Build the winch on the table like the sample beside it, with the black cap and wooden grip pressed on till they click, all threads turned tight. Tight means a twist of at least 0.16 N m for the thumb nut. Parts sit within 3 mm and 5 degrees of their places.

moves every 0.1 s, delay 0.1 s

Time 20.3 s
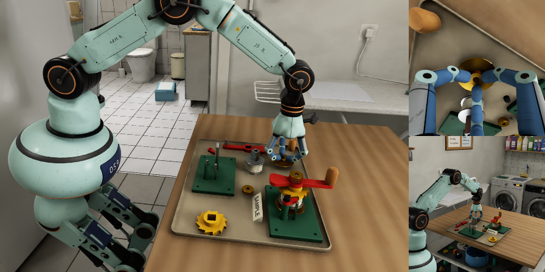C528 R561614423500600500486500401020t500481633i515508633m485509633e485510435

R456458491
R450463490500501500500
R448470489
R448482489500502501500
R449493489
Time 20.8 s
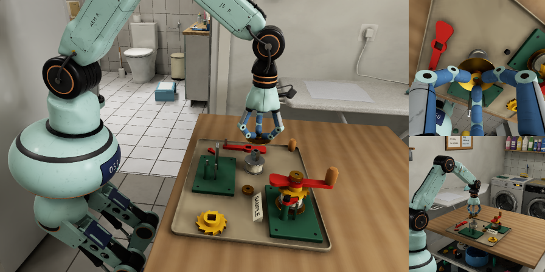C528 R537593418501600500485500401020t500481633i515508633m485509633e464487436

R451500490
R456502491500501501500
R468502493
R481501496500501501500
R492500499
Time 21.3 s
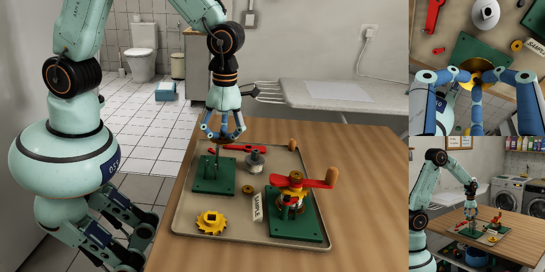C528 R512592413501600500482500402020t500481633i515508633m485509633e447477437

hold
hold
hold
R500502499
R500504498
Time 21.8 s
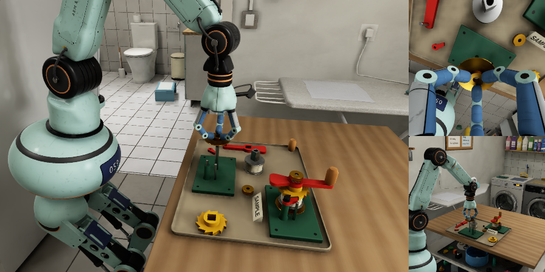C528 R511592413500600500482500402020t500481633i515508633m485509633e447477437

R500505499
R500506500
R500506500
R500505500
R500503500
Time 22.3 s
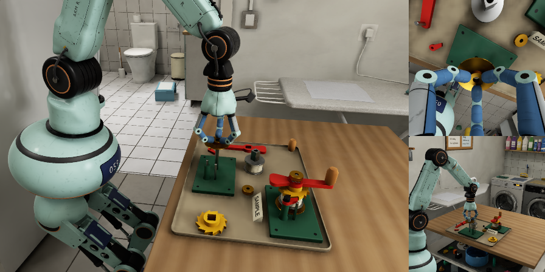C528 R511595412500600500482500402020t500481633i515508633m485509633e449478436

hold
hold
R500503500
R500508500
R500512500
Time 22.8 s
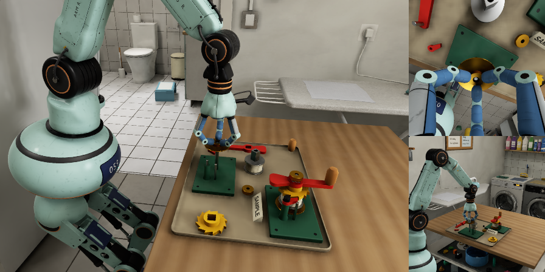C528 R511598412500600500482500402020t500481633i515508633m485509633e450478436

R500516500
R500523500
R500529500
R500530500
R500527500
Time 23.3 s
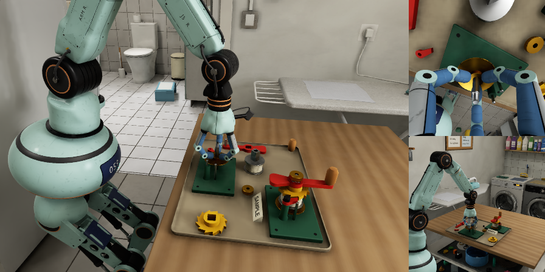C528 R511609412500600500482500402020t500481633i515508633m485509633e456482434

R499519500
R499512500
R500506500
hold
hold
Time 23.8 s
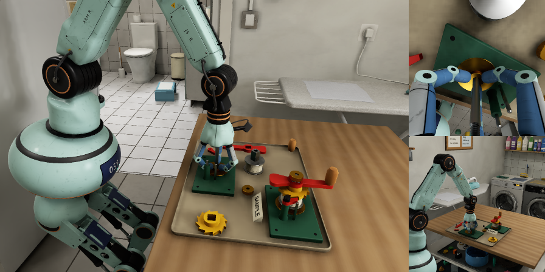C528 R511616412500600500482500402020t500481633i515508633m485509633e461486432

Rt500503498i495497497m505497497
Rt500500499i499500500m501500500
Rt500498500i502501500m498501500
Rt500496500i504503500m496503500
Rt500496500
Ri504502500m496502500
Rm498501500
Rt500501500
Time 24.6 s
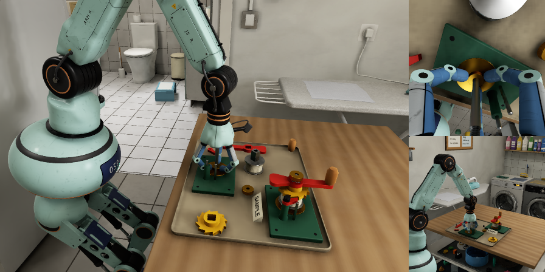C528 R511617412500600500482500402029t500476632i519511633m481511633e462486432

R500496500
R500489500
R500477500
R500463500
R499456503500498500500t500501500i498500499m502499499
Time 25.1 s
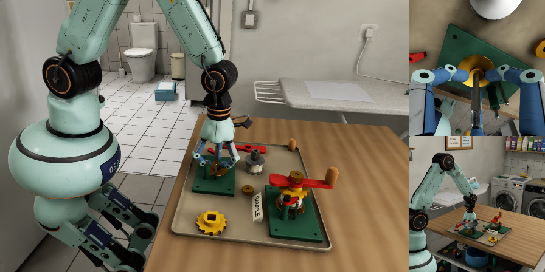C528 R511610412500600500482500402030t500477632i520511633m480511633e455481434

R499459508500495500500t500503499i495498498m505498498
R498473516500490501500t500501500i499500500m501499500
R497495526500483501500t500503499i496498498m504498498
R497514534500477500500t500500501i500499500m501500500
R496525539500473500500t500503499i496497498m504498498
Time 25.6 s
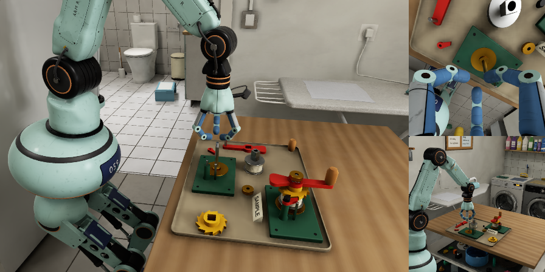C528 R510597421500600500502500400023t500480632i517510631m483510631e448477439

R495529540500473500500t500500501i500500501m500500501
R496529537500476500500t500503499i496498499m503498499
R496524529501481500500t500501500i500500501m500500501
R497517519501487500500t500500501i501501502m498501502
R499510511500492500500t500499501m498501502
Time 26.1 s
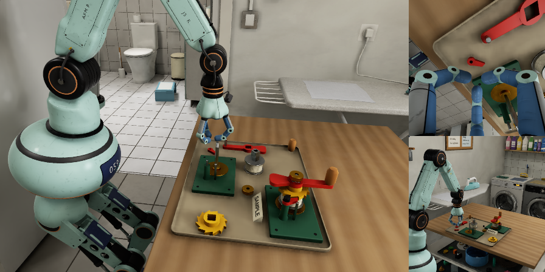C528 R508611440500600500544500410018t500482632i514508631m486508631e455480443

Ri502501501
hold
hold
R500503499
R500508499
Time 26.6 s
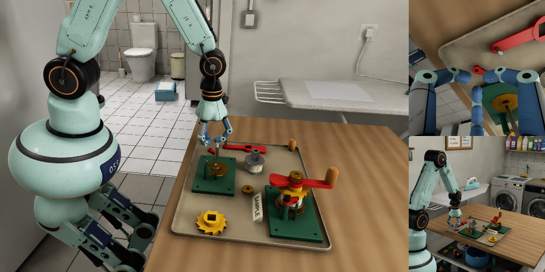C528 R508613441500600499548500412022t500481633i516509632m484509633e456481444

R500513499
R500515499
R500513500
R500509500t500505500i496498500m504497500
R500505500
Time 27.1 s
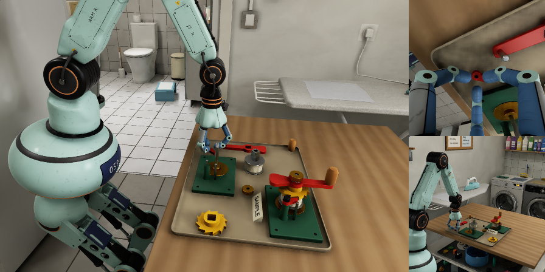C528 R508619441500600500548500412022t500481633i517509632m484509633e460483443

Rt500505500i496498500m505497500
Rt500499500i496498500m505497500
Ri498499500m501500500
Rt500501499i497498498m503499497
Rt500505498i494497496m506497495
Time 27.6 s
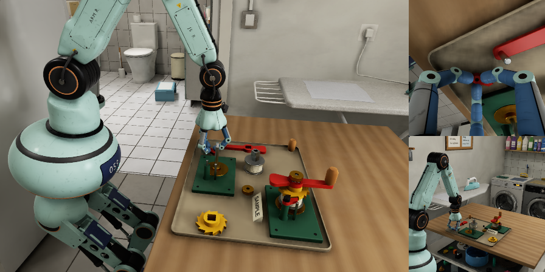C528 R508620441500600500548500412014t500484633i513507633m488506634e461484443

hold
Rt500504498i494498496
hold
hold
R500500500500504500500
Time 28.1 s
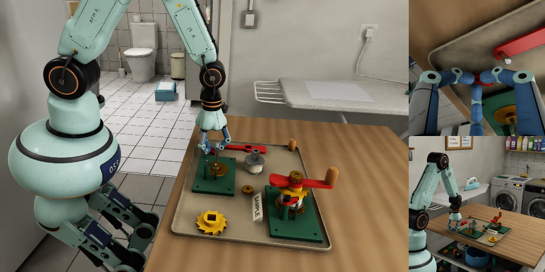C528 R508620441500600500548500412012t500486632i513507633m488506633e461484443

R500500501501509500500
R500500502501517500500
R500500503500522500500
R500500503500518500500
R500500502500512500500
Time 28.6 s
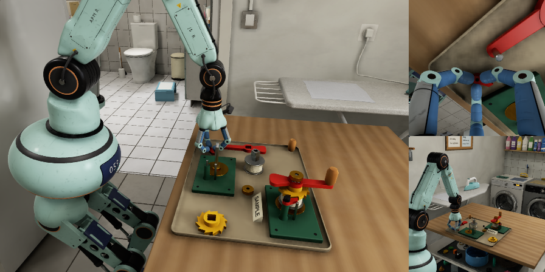C528 R508620442500600500521500402012t500486632i513507633m488506633e461484444

R500500501500506500500
R500500500
hold
R500500500500500500500
hold
Rt500502499i495499497m505498497
Rt500501499i498500499m502499499
Rt500499500i501501500m499501500
Rt500496500i503502500m497502500
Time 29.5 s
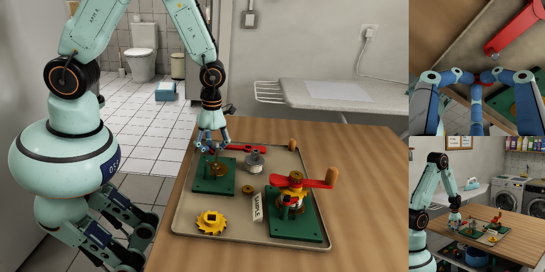C528 R508620442500600500516500401012t500486632i513507633m488506633e461484444

Rt500494500i505503500m495503500
Rt500494500i505503500m494504500
Ri503502500m496503500
hold
R500499500
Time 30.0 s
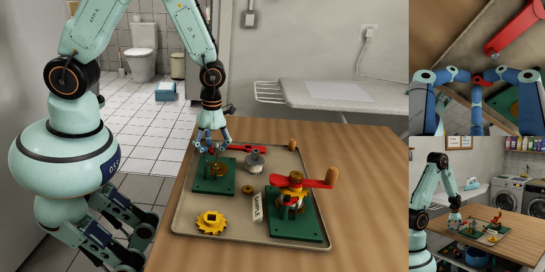C528 R508620442500600500516500401026t500480632i518510633m482510633e461484444

R500496500
R500493500500498500500
R500492500500488500500
R500492500500479500500
R501495500500483500500
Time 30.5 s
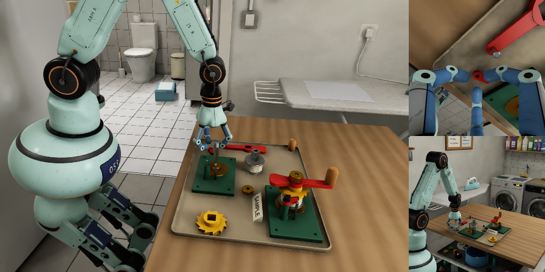C528 R508617442500600500532500405026t500479632i518510633m481511633e459482444

hold
hold
hold
R500506499500506500500
R500511498500511500500
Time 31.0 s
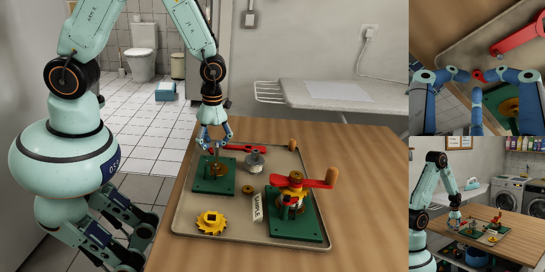C528 R508616442500600500536500407026t500479632i519510633m481511633e459482444

R500513499500508500500
R500511500
R500507500
R500502500
Rt500505500i495498500m504498500
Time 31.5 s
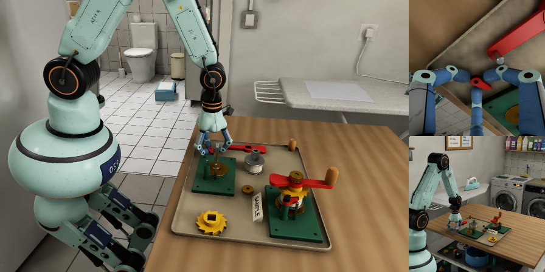C528 R508621442500600500528500404026t500479632i518510633m481510632e462485444

hold
Rt500505500m504498500
Rt500504500i496498500m504498500
Ri496498500m504498500
Rt500503500i496498500m504498500
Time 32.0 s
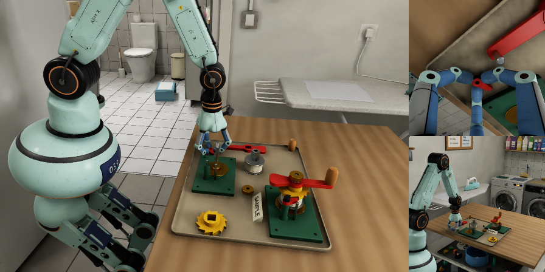C528 R508622442500600500528500404016t500485632i514508633m485508632e462485444

Rt500499499i499499499m501500499
Rt500501498i496498497m503498497
Rt500503497i494496495m506497496
Rt500504498
Ri494497497
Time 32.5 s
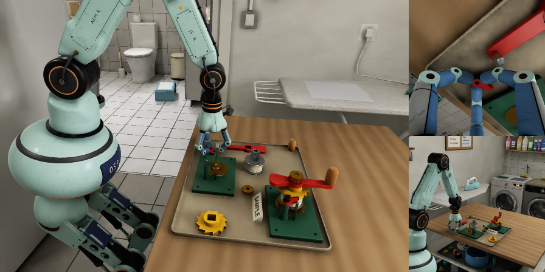C528 R508622442500600500528500404013t500486631i513507632m486508632e463485444

hold
hold
R500494499500499500500
R500486496500496500500
R499475487500487500500
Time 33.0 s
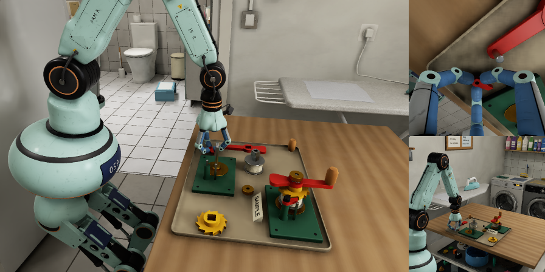C528 R508619441500600500530500405013t500486631i513507632m486507632e460484443

R497465477500476500500
R496459467500465500500
R495458460499457500500
R495463457499453500500
R495471456499452501500
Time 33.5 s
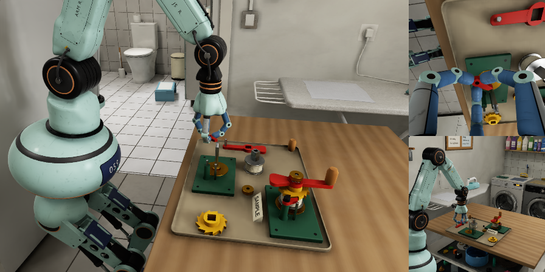C528 R506600426501600500577500437013t500486631i513507632m486507632e448476440

R496483455499452501500
R496495457499454501500
R496507465499462500500
R497516475499472500500
R499518486499484500500
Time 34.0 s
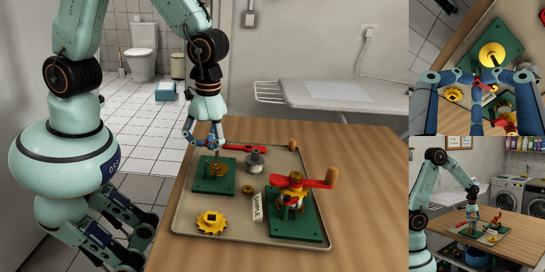C528 R504597403500600501599500516013t500486631i513507632m486507632e447477434

R500515495499493500500
R500509499
R500503500
hold
hold
R501502501
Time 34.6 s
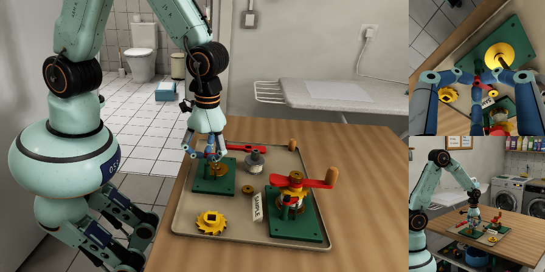C528 R504601402500600500598500522013t500486631i513507632m486507632e449478432

R502504501
R501506501i494498497m506496496
R500507500
R500508500
R500509500
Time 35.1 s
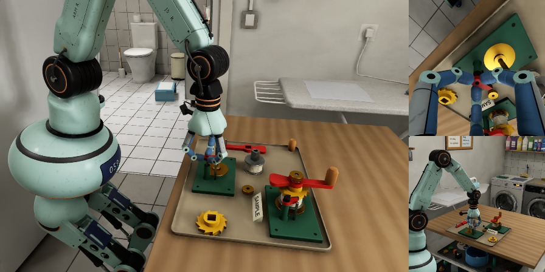C528 R504604402500600500598500522013t500486631i513507632m486507632e451480431

R500510501
R500510500
R499506500
hold
Rt500502499m506499496
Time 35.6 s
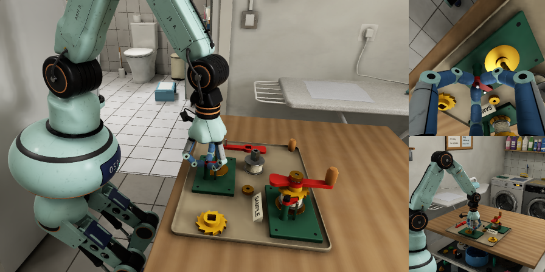C528 R504608402500600500598500522012t500487631i512508632m486506632e453481430

hold
Ri495496496
R500500500500497500500i495496497m506499497
R500500500500494500500
hold
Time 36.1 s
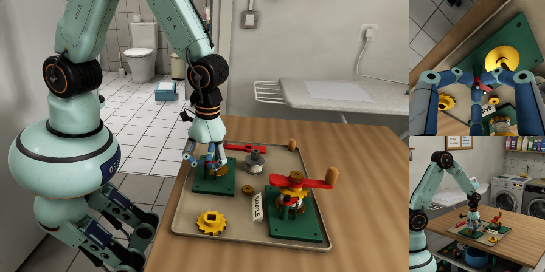C528 R504608402500600500597500525012t500487631i512507632m487506631e453481430

hold
R500500500500499500500i496497498m504499498
Rt500501500i499499499m502500499
Rt500499500i501501500m499501500
Rt500497500i503502500m497502500
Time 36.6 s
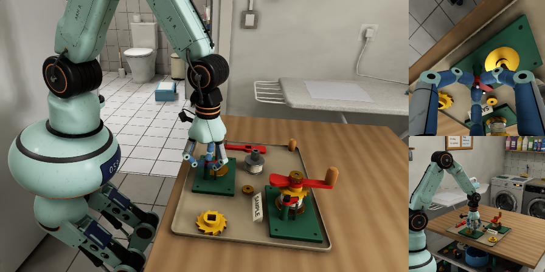C528 R504608402500600500596500528013t500486632i513507632m486507632e453481430

Rt500497500
hold
R500499500t500498500
R500493500
R501485500t500499501m501500501
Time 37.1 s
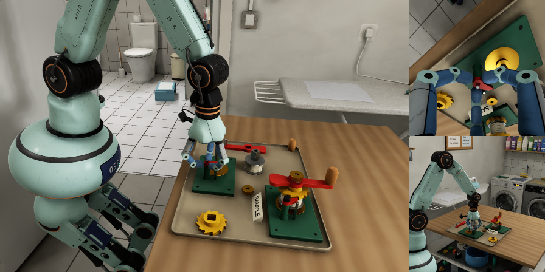C528 R504608402500600500596500528019t500483632i516509632m484508632e453481430

R504475500
R509469500
R522477499500499500500
R536489498500498500500
R547504497500497500500
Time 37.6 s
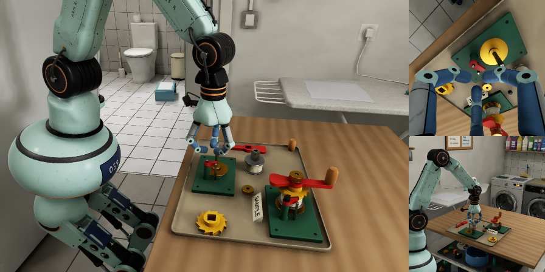C528 R511595402500600500596500529020t500482633i516509632m485508632e452480432

R553515496500496500500
R556522496500496500500
R556526497500497499500
R553527497500497499500
R546524497500497499500
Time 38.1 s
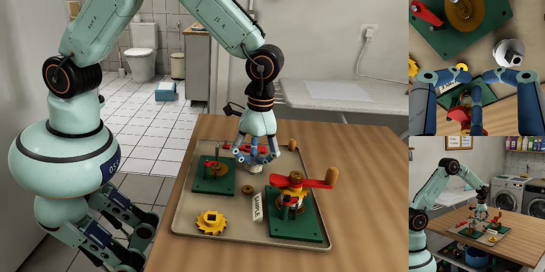C528 R537604400499600500594501534020t500482633i516509632m485508632e470494427

R533518498500498499500
R521512499
R510506499499499499500
R503502500
R501500500500500499500
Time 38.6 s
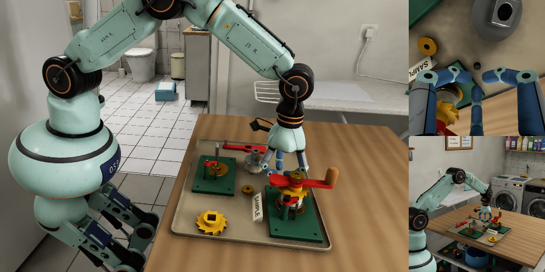C528 R553612399499600500593501538020t500482633i516509632m485508632e482508425

R500500500
R499501500
R498504502
R497507503
R497512503
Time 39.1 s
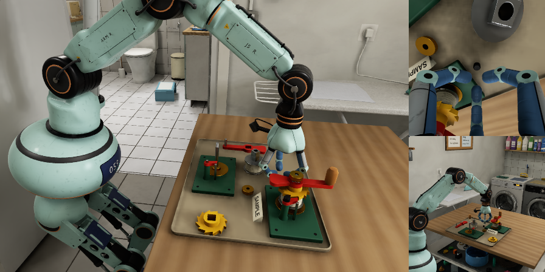C528 R553613400500600500593500538020t500482633i516509632m485508632e482508425

R498516502
R499514501
R499510501
hold
R500501500
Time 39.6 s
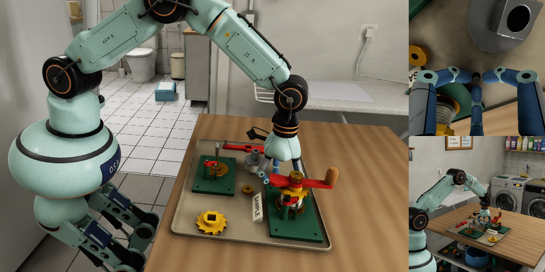C528 R552619401500600500593500538020t500482633i516509632m485508632e483510425

Rt500505500i496498500m504498500
hold
Rt500505500m504498500
Rt500504500i496498500m504498500
Rt500504500i496498500m504498500
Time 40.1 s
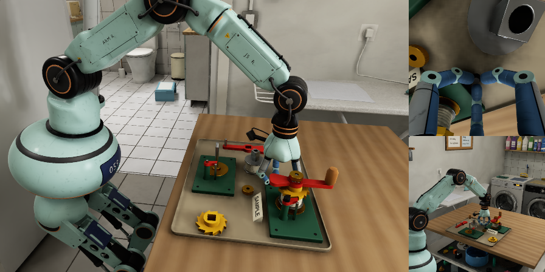C528 R552620401500600500593500538011t500487633i512507632m488506633e483510425

Rt500504500i496498500m504498500
Rt500501499i499499499m502499499
Rt500502497i496497496m505497496
Rt500504496i494496495m506496494
Rt500504497i494497496m506497495
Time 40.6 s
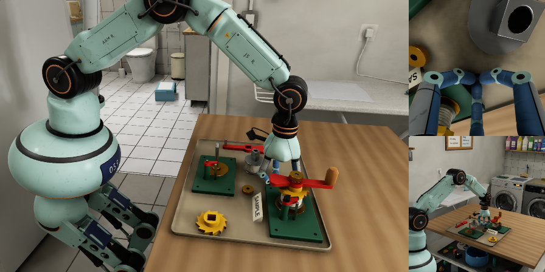C528 R552620401500600500593500538008t500488633i511506633m490506633e483510425

hold
hold
R498496500
R494490500
R484481500500499500500
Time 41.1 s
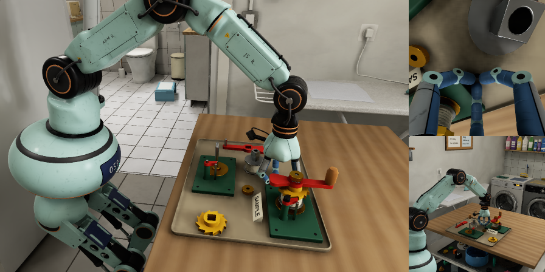C528 R552619401500600500593500538008t500488633i511506633m490506633e483509425

R471473501500497500500
R458469502500496500500
R448468502500496501500
R443469501500496501500
R444473501500496501500
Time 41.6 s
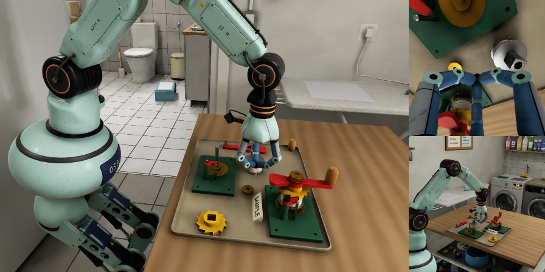C528 R530603401501600500590500543008t500488633i511506633m490506633e463487429

R446484502500496501500
R452495502500496501500
R465503501
R478506500500498501500
R490505500
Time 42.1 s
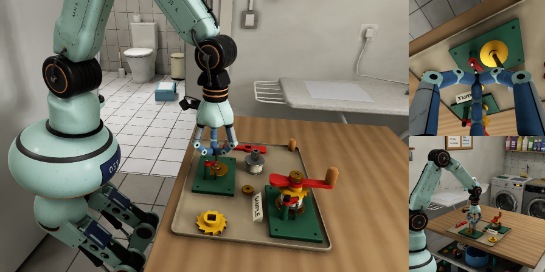C528 R506599402501600500588500548008t500488633i511506633m490506633e449478433

hold
hold
hold
R500502500
R499504499
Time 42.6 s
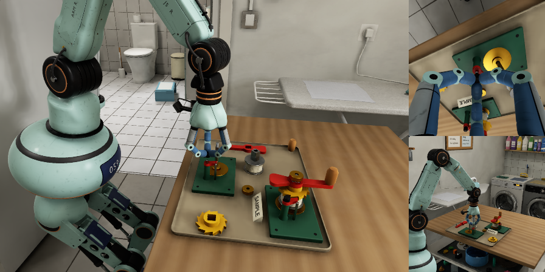C528 R505599402500600500587500549008t500488633i511506633m490506633e449478433

R499506499
R500507500
R500507500
R500507500
hold
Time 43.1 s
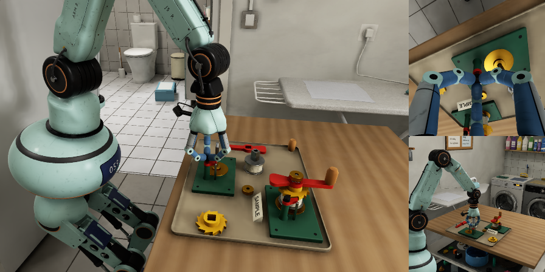C528 R504603402500600500587500549008t500488633i511506633m490506633e451479432

Ri493498495m505496496
hold
hold
R500503500t500506496i491495494m509495494
R499506501t500509494i488493491m513493490
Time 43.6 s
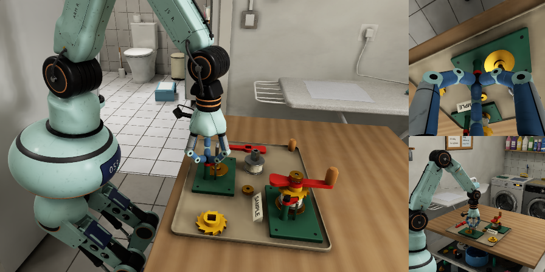C528 R504604402500600500587500549008t500488633i511507632m489505633e451479432

R499509501t500510493i487492490m514493489
R498513501i487492489m515493489
R498515501t500511492i486490488m517492487
R498516501t500513491i483489486m519490485
Rt500516489i480486482m524488481
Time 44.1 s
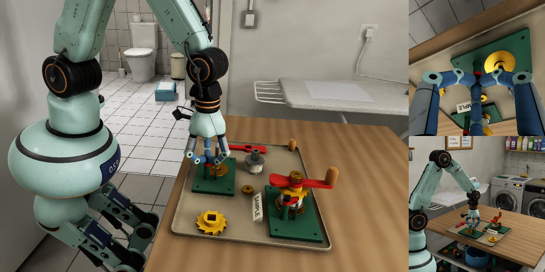C528 R504605402501600499587499549009t500489630i510508630m488505631e451480431

Rt500519487i477484478m527486476
R499510500t500521485i475483475m529485473
R500506500
R501502500
R501499500t500520484i476483475m528486473
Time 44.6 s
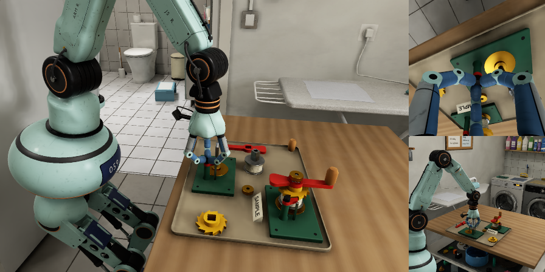C528 R504605402501600499587500549009t500489631i509509631m487505631e451479432

R501498500t500519485i477484477m527487475
Rt500516487i480486480m524488478
Rt500514489i482487483m521490482
Rt500512491i485489486m519491485
Rt500510492i487490488m517493487
R500499500t500509493i489491490m515493489
Rt500508494i490492491m514494490
R500498500i491493492m513495491
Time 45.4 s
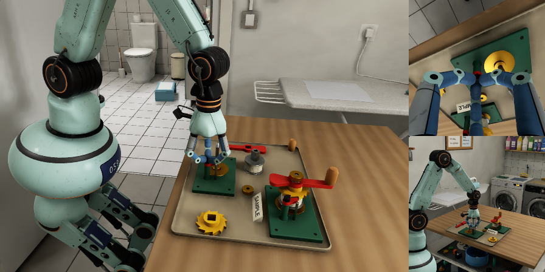C528 R504604402500600500587500549008t500489633i509508632m488505633e451479432

R500497499t500507494m512495491
Ri492493492
Rt500507495m511495492
Ri492494493
hold
Rt500506495m510496493
R500499501i493494493
Rt500505496i494495495m508497495
R500500500t500502499i498498499m503499499
Rt500499500i501501500m499501500
Rt500497500i503502500m497502500
Rt500494500i505503500m495503500
Rt500494500i505502500m496503500
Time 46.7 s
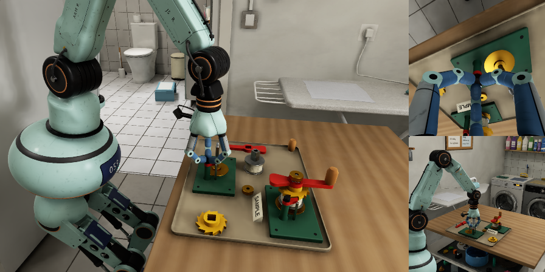C528 R504604402500600500587500549013t500486633i512509633m486506633e451479432

Ri503500500m498502500
hold
Ri501499500m501501499
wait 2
R500496500500499500500t500489500i510506500m490506500
R502492500500495500500t500488501i511506500m489506500
